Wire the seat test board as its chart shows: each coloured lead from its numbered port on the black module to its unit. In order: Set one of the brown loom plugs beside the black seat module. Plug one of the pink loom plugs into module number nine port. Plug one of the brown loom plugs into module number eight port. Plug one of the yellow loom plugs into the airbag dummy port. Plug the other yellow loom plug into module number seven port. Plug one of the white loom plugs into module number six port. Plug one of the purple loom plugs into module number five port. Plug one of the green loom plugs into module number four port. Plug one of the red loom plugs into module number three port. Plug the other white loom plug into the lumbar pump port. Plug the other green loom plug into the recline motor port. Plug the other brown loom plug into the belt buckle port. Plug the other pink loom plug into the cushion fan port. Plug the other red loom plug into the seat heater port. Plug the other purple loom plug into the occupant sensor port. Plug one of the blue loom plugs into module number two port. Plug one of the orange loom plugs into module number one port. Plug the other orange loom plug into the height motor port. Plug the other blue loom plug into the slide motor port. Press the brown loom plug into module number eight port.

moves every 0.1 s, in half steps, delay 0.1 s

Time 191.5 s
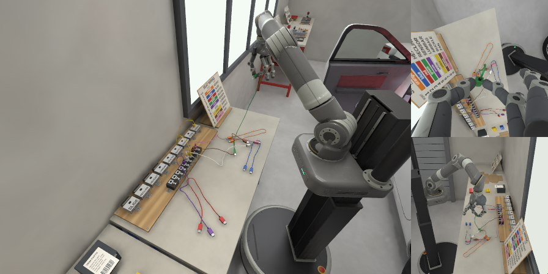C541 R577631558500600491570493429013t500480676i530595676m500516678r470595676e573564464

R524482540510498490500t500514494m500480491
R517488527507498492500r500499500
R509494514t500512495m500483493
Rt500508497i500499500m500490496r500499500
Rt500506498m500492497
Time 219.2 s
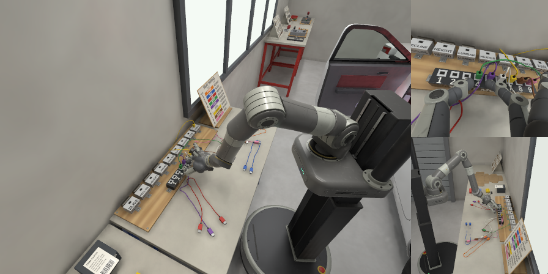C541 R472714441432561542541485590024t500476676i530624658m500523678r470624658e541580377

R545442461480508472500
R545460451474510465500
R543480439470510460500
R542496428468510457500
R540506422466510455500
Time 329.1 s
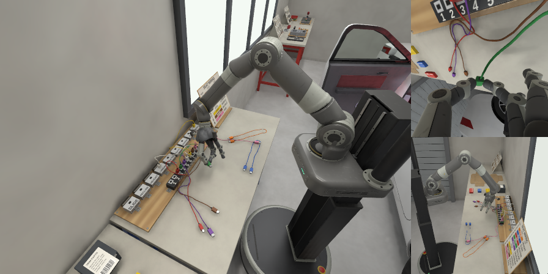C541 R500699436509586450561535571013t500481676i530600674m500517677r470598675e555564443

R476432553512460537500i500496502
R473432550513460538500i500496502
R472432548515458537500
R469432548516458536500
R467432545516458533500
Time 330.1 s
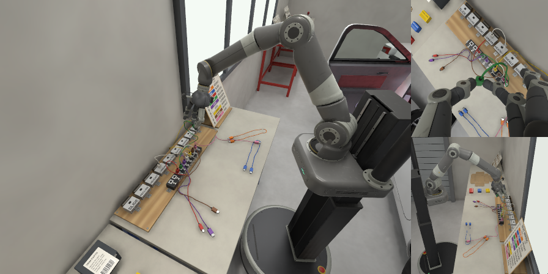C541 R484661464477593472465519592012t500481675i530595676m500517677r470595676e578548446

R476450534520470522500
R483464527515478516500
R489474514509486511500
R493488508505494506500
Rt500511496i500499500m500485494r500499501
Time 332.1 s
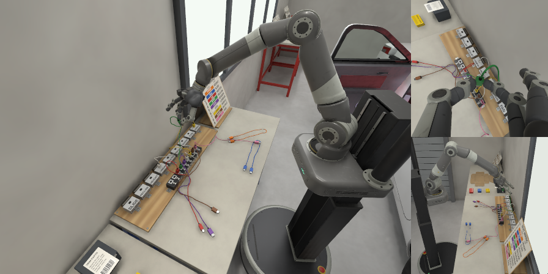C541 R465653458450585482449488585014t500481676i530594676m500517677r470594677e581544444

R435544411495528522500t500510496m500485494
R434548415495530522500t500512495m500483493
R432552419496530521500t500513495m500481492
R430556423497530518500
R427558425498532517500
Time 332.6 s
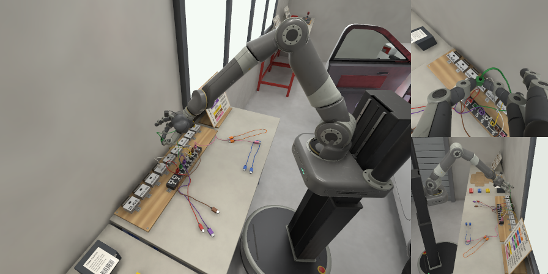C541 R446666435432573494477486596012t500481675i530595676m500517677r470595676e570550440

R425558427500534516500i500499500
R429558429500534513500
R432556429500532510500
R432560432501534507500
R431568437502536506500
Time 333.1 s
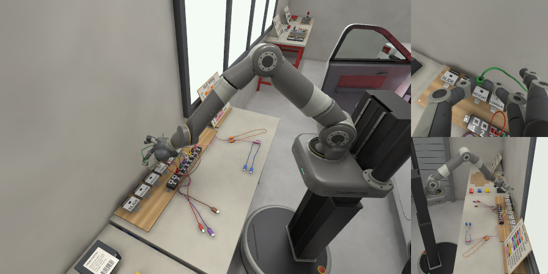C541 R426682416426565515509487599012t500482675i530594676m500517677r470595676e548565425

R441584450501536502500
R455598467499534498500
R470598485499526498500
R482588499500516500500
R490562503501508502500
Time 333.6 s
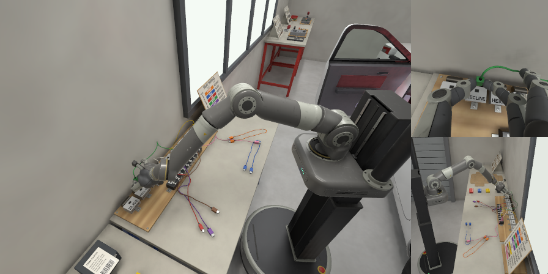C541 R414706407434566535536488592012t500482675i530594676m500517677r470595676e531592405

R494538502
R498518501t500511496m500483494r500499501
R498506501t500507497m500489496
Rt500505499m500492498
hold
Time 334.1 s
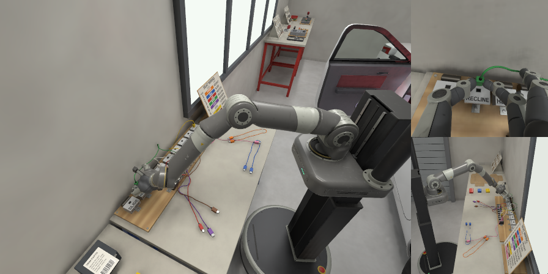C541 R412714408434565537539488591013t500481675i530594676m500517677r470594677e528602402

R503502500
R508506501501500502500t500506498
R517512502503498503500
R516516500
R507516499
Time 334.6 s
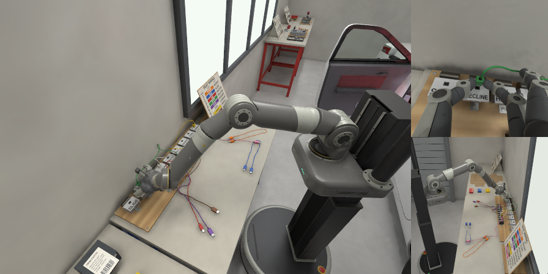C541 R415716408433564537538487592014t500481676i530594676m500517678r470594677e528601402

R501512502
R501510502
R500508500
R500508500
R500508500
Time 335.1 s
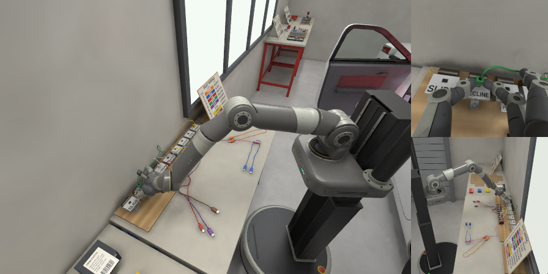C541 R415719408433564537538487592014t500481676i530594676m500517678r470594677e528603401

R500510500
Rt500508497m500489496r500501499
Rt500509497i500501500m500487495
R500506500502500499500t500510496m500485494
Rt500512495m500483493
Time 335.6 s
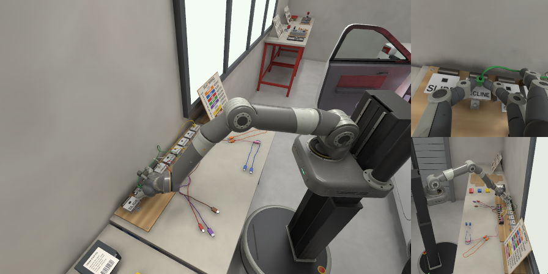C541 R415720408432564537538487592013t500481676i530595676m500517677r470595676e527604401

Rt500513495m500481492
Rm500480492
hold
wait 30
R500512503
R500520503502500499500t500519492i500501499m500471487r500501500
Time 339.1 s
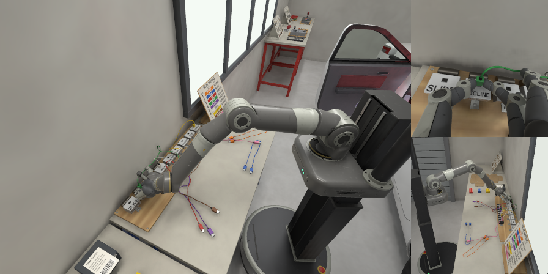C541 R415720408433564537538486592012t500482675i530595676m500517677r470595676e527604401

R500524503503500497500t500522490m500467483
R498526501503500497500t500522490i500500499m500466483r500500501
R498530504503500497500i500499500r500499500
R498532504
R498526504
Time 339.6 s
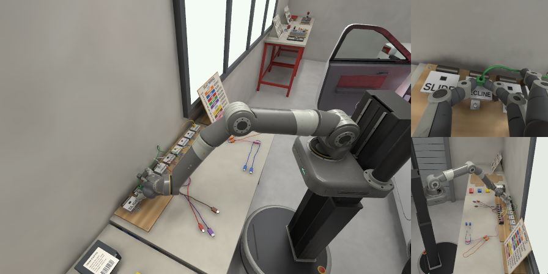C541 R415722408433563539538484591011t500483675i530595676m500517677r470596676e527608400

hold
hold
R500512503
R500502500m500466483
R500500500t500515494i500508497m500474489r500508497
Rt500504498i500516492m500490496r500520489
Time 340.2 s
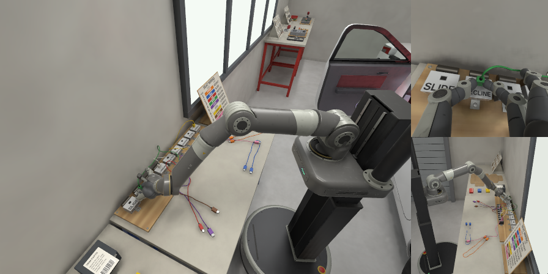C541 R415722408433563539538484591011t500483675i530595676m500517677r470595676e527607399

Rt500496501i500522487m500502501r500523487
Rt500495501i500520486m500503501r500518488
Ri500515488m500503501r500513489
R500500500t500496500i500509492
R506492495t500499500i500505496
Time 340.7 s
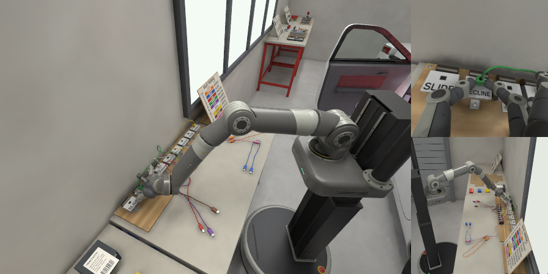C541 R415722408433563539538483591018t500478676i530620661m500520678r470621660e527607400

R517486489500502500500t500498500m500502500r500505496e504480502
R530484483500508500500r500505496
R540486480500516500500
R548478474500524500500r500503497
R553468473502528499500
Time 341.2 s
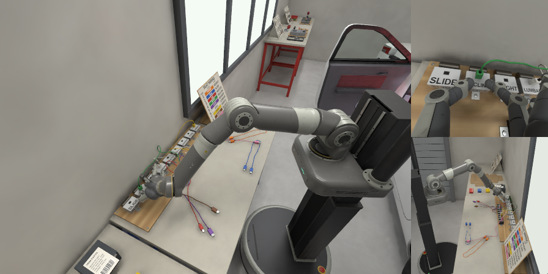C541 R420720405435564542541484590022t500476676i530625657m500522678r470623659e528602397

R551448474502518499500
R549428478499508496500
R556418480489502480500
R565422481481500464500
R575438481475500456500
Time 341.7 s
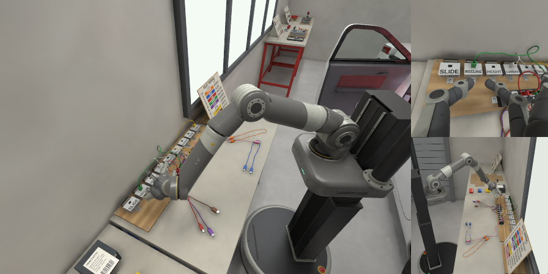C541 R436704397445568548553483583023t500476676i530625657m500522678r470625657e535584395

R585456480471500451500
R591474483470500450500e522468588
R595492484470498450500e512490585
R594508489470498450500
R595518490470498450500
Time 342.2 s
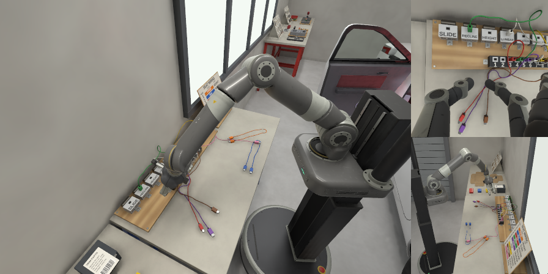C541 R461694392480594527545484588023t500476676i530625657m500522678r470625657e542570416

R593528491470500450500e489552591
R592532493470500450500e483582606
R591534498468498448500e484602608
R589536495468498451500e487612595
R575538494473500457500e490600564
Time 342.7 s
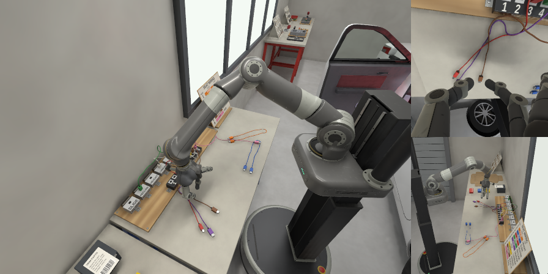C541 R488701389524597500538491592023t500476676i530625657m500522678r470625657e540585440

R562538497478500464500e492598548
R552540497481498467500e496618549
R536548499482498471500e499632540
R518558501484500474500e498638520
R510556500489500480500e502616506
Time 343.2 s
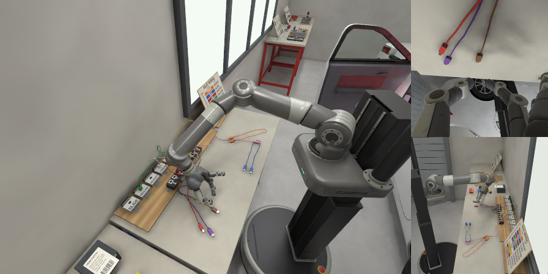C541 R504711388554582482535498594023t500476676i530625657m500522678r470625657e539615455

R504544499495500491500e500570497
R503528500e500532497
R502512499500500500500e497512497
hold
hold
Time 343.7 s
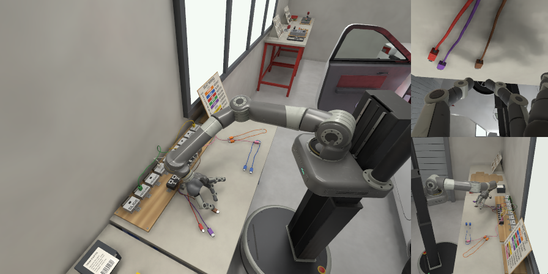C541 R506721387561576477535500594023t500476676i530625657m500522678r470625657e539633456

hold
hold
R501512502
R503526500500502500500
R502534499
R500536500500502500500
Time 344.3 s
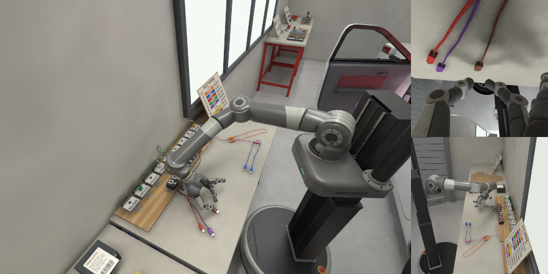C541 R506724387561576477535500594023t500476676i530625657m500522678r470625657e539634455

R501536502
R501532502501502502500
R500522500
R502514499
hold
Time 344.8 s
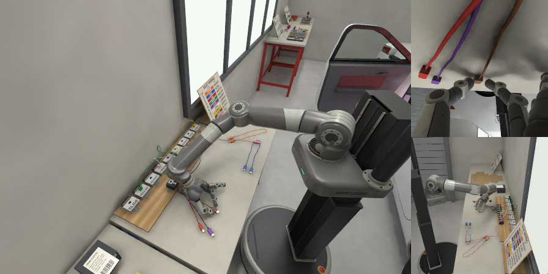C541 R506733388561576476537500593023t500476676i530625657m500522678r470625657e539640454

R500502500
R500502500500500500500
Rt500504500m500495500
Rt500505500m500494500
hold
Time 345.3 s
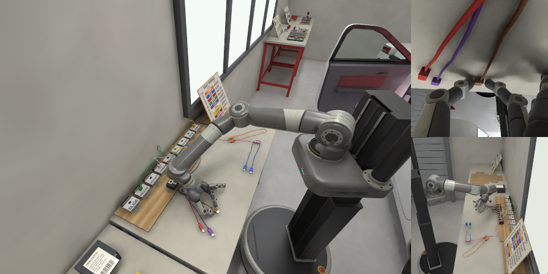C541 R506733387560576476537500593020t500477676i530625657m500520678r470625657e539640454

Rt500505500m500494500
Rt500503499i500499501m500495498r500499501
Rt500508497i500494505m500487495r500494505
Rt500512495i500493506m500480491r500493506
Rt500514494i500493506m500480491r500492506
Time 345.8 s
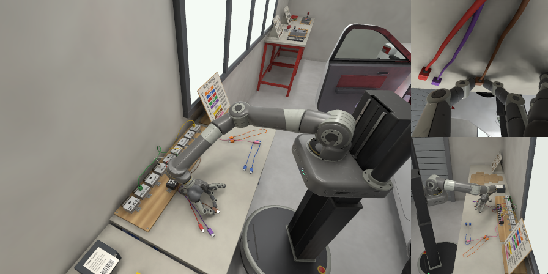C541 R506733387560576476537500593014t500479676i530624658m500516678r470623658e539640454

Rt500514494i500492506m500480491r500492506
Rt500514495i500492506r500492506
Rr500492505
Ri500492506r500492505
Rr500492505
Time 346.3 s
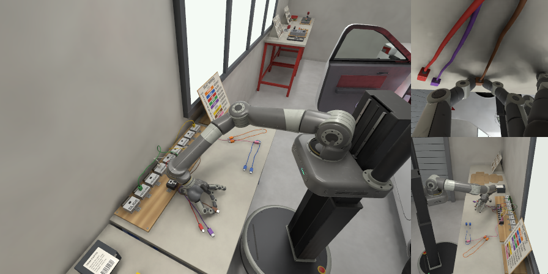C541 R506733388560576477537499593013t500480675i530619661m500516678r470611667e539640454

R502498499i500492506r500492505
R502478499r500492505
R503452503498500501500i500492506r500492504e509474521
R506424526504500512500t500511496i500492505m500483493e526442551
R513404554510500522500t500510496i500492505m500485494e542410574
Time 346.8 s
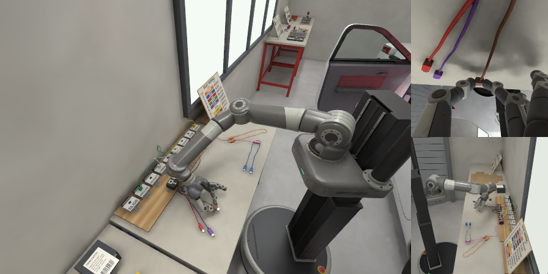C541 R506728388560577477536499593013t500480676i530612667m500516678r470599674e540637456

R522408578513498526500t500509497i500492505m500487495r500497501e558402582
R526422592514498527500t500510496i500492505m500485494e570416580
R527432599514498527500t500512496i500493504m500483493e583422577
R526434602514498527500t500513495m500481492e588426568
R523436602517498527500t500514495i500498501m500480492e595430560
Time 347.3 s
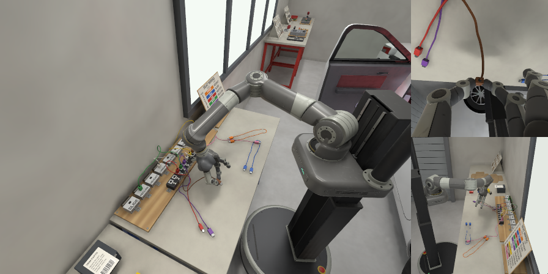C541 R512704412536593489536497593013t500480676i530599675m500516678r470594676e557612478

R516438603517498527500i500499500e593438548
R498450605516498526500i500499500e587456540
R477464609516498526500e572478532
R455478606517500527500t500513495i500497501m500479491e554500526
R438490599515500529500e540514521
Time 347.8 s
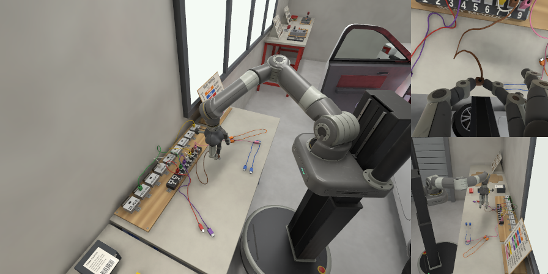C541 R511690442509599505536492593012t500480676i530597675m500516678r470594676e583599491

R426496593515498529500e524526517
R418500589517498530500e513534513
R408502577517500530500e499540508
R401504565517500530500e488546504
R393506553518498532500e476550499
